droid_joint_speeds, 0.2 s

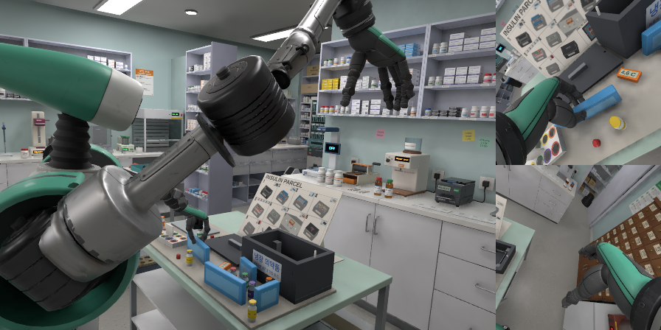R joints 135 16 -81 44 -95 99 -152, 568 -135 556, -1 0 -100, 100 0 -1, 96, tips 15 -12 123, 21 106 124, 4 106 125, -13 107 122, -28 104 102. L joints 68 112 -83 125 61 -36 41, 381 458 75, 4 0 -100, -99 -17 -4, 13, tips 15 -32 124, 24 -60 126, 6 -61 125, -10 -40 64, -21 -40 58. Torso joints 283. Base. Camera 96 -665 523, 38 91 -15, 93 -38 4

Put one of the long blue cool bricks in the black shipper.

[0.00, 0.00, 0.00, 0.00, 0.00, 0.00, 0.00, 0.00, 0.000, 0.000, 0.000, 0.000, 0.000, 0.000, 0.000, 0.000, 0.000, 0.000, 0.000, 0.000, 0.000, 0.000, 0.000, 0.00, 0.00, 0.00, 0.00, 0.00, 0.00, 0.00, 1.00, 0.003, -0.015, -0.009, 0.000, 0.007, -0.004, -0.003, 0.006, -0.002, 0.000, 0.000, -0.013, 0.000, 0.000, 0.000, 0.000, 0.000, 0.000, 0.00]
